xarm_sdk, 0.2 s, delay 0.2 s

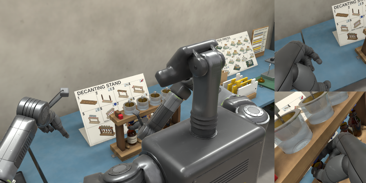R 584 -140 139, 83 26 -50, 31 -95 2, 9, tips 16 29 124, 16 60 126, 6 45 63, -11 43 56, -22 42 51. L 440 233 348, 0 -42 -91, -100 0 0, 26, tips 15 -18 124, 15 -75 126, 6 -43 74, -10 -41 66, -22 -39 59. Base. Camera -403 442 910, 75 -47 -45, -55 -83 -4
right.set_servo_cartesian([584.1, -139.7, 139.1, 178.0, -60.1, 19.9])
right.set_gripper_position(76)
right.move_thumb(15.6, 28.9, 124.3)
right.move_index(15.6, 60.1, 125.8)
right.move_middle(6.5, 44.9, 62.8)
right.move_ring(-10.5, 43.1, 55.8)
right.move_little(-22.0, 41.6, 51.0)
left.set_servo_cartesian([439.9, 233.0, 347.5, -179.9, -25.1, -90.3])
left.set_gripper_position(234)
left.move_thumb(15.3, -17.9, 124.2)
left.move_index(15.2, -75.3, 125.5)
left.move_middle(6.0, -43.4, 73.7)
left.move_ring(-9.7, -40.6, 65.8)
left.move_little(-21.5, -39.4, 59.4)
base.move(0.0, 0.0, 0.0)

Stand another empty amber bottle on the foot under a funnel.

right.set_servo_cartesian([583.8, -139.7, 138.4, 177.9, -60.1, 19.9])
right.set_gripper_position(0)
right.move_thumb(16.7, 34.9, 123.4)
right.move_index(16.6, 54.0, 124.8)
right.move_middle(6.4, 45.0, 62.7)
right.move_ring(-10.8, 43.4, 55.6)
right.move_little(-21.3, 40.8, 51.3)
left.set_servo_cartesian([439.9, 233.1, 347.5, -179.8, -25.1, -90.3])
left.set_gripper_position(231)
left.move_thumb(15.2, -18.0, 124.2)
left.move_index(15.8, -75.2, 125.5)
left.move_middle(5.8, -43.7, 73.5)
left.move_ring(-9.7, -40.6, 65.4)
left.move_little(-21.3, -39.5, 59.3)
